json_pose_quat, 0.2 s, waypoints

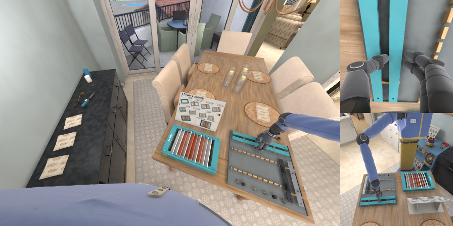R 814 -530 36, 0 0 -100, -100 2 0, 39, tips 0 -31 176, 15 30 178, -15 30 178. Base. Camera 131 18 975, 61 24 -76, 35 -94 -1
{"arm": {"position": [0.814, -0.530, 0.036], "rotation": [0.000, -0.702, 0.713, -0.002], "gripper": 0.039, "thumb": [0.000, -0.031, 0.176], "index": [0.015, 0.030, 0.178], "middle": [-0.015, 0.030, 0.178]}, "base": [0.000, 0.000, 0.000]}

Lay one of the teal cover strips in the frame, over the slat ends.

{"arm": {"position": [0.815, -0.530, 0.031], "rotation": [0.002, -0.702, 0.713, -0.003], "gripper": 0.030, "thumb": [0.000, -0.027, 0.176], "index": [0.015, 0.026, 0.178], "middle": [-0.015, 0.025, 0.178]}}
